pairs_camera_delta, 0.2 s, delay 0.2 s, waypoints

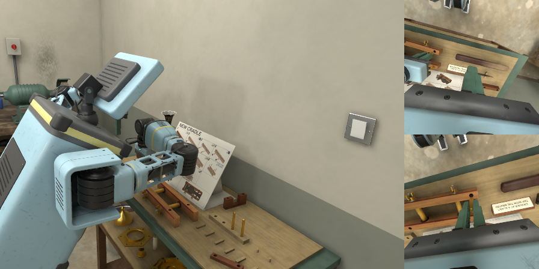R -254 163 1368, -7 95 30, -59 -29 76, 9. L -388 -12 1424, -5 96 28, -61 -26 75, 0. Base. Camera 1487, 7 -95 -30

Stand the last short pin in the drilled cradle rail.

R: position x=-1 y=+17 z=+4 rotation rx=+0.2 ry=-0.5 rz=-0.4 grip=-9 | L: position x=+1 y=+1 z=+0 grip=+1 | base forward=+0 left=+0 turn_left=+0.0
